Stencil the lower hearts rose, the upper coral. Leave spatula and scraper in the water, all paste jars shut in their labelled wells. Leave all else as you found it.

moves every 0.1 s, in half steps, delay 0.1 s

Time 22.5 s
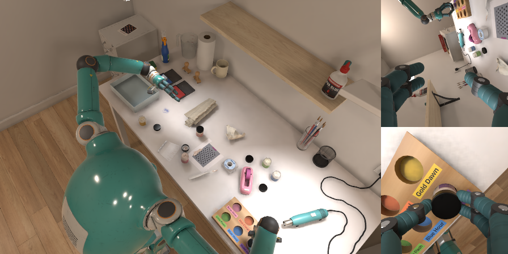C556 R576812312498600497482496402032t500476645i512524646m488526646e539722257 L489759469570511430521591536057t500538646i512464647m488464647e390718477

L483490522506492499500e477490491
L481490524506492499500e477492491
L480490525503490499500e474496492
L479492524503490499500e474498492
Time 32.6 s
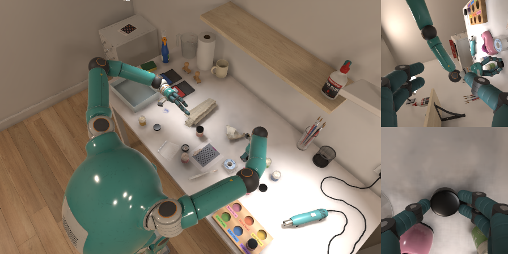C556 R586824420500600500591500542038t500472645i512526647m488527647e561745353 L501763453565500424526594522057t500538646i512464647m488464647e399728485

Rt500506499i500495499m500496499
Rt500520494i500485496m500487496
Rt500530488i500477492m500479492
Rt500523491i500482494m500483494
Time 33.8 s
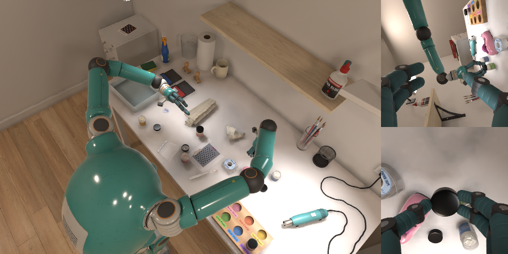C556 R593804416500600500591500542034t500474645i512525646m488524646e562735349 L501763453565500424526594522057t500538646i512464647m488464647e399728485

R578486442t500528489m500478493
R563490454t500528488i500476492m500478492
R544492467500500500500t500529488m500477492
R524496483t500530487i500475491
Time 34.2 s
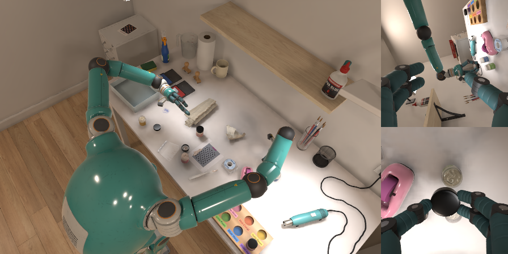C556 R608801405500600500591500542033t500474645i512525646m488524646e564736344 L501763453565500424526594522057t500538646i512464647m488464647e399728485

hold
Rm500476491
Rt500531486i500474490
R499502504502500501500
R496516517513500506500
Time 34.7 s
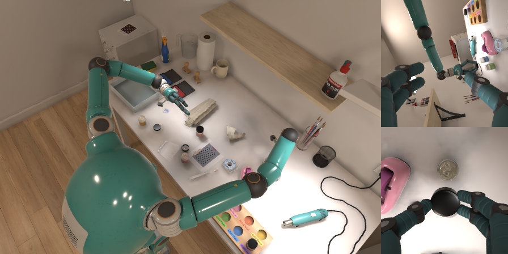C556 R610801404500600500591500542033t500474645i512525646m488524646e564736344 L501763453565500424526594522057t500538646i512464647m488464647e399728485

R495530528525500510500
R497536529525500510500
R496534527520500509500
R495528518513500506500
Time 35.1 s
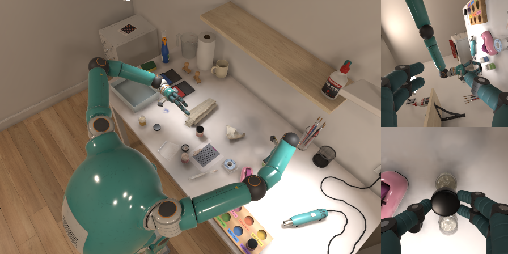C556 R609806409494599513591500542033t500474645i512525646m488524646e565741343 L501763453565500424526594522057t500538646i512464647m488464647e399728485

R496518509
R497510508
R496504509497500498500
R496502509486500493500
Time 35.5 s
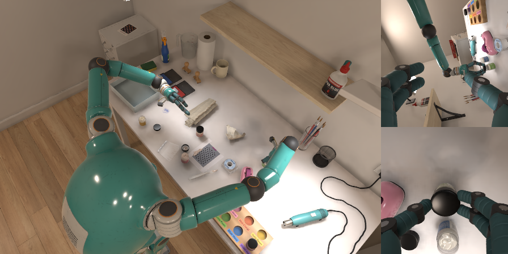C556 R608810412491598519591500542033t500474645i512525646m488524646e564744345 L501763453565500424526594522057t500538646i512464647m488464647e399728485

R497504508476500489500
R497506505476500489500
R498506503480500491500
R500508500
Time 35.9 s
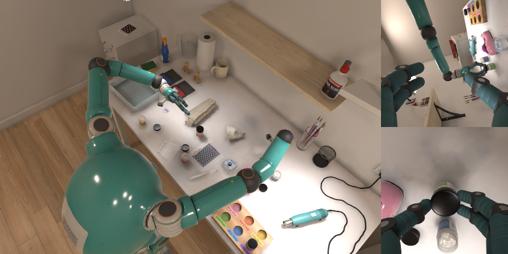C556 R608811413497600507591500543033t500474645i512525646m488524646e561744353 L501763453565500424526594522057t500538646i512464647m488464647e399728485

R499510502496500499500
R501508498
hold
hold
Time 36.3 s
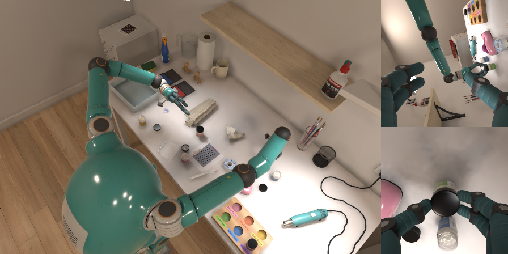C556 R608812413500600500591500542033t500475644i512525646m488524646e558745358 L501762453565500424526594522057t500538646i512464647m488464647e399728485

R500482500
R500452500500500500500
R496414502502502501500
R484396501505504506500
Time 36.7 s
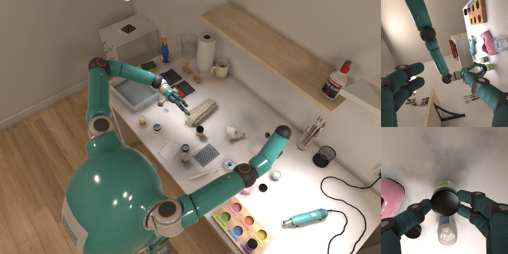C556 R608808413500600500591500542033t500475644i512525646m488524646e559742357 L501763453565500424526594522057t500538646i512464647m488464647e399728485

R456402501517512521500e522438440
R428420502529522535500
R407440502537528545500
R395452505543530551500
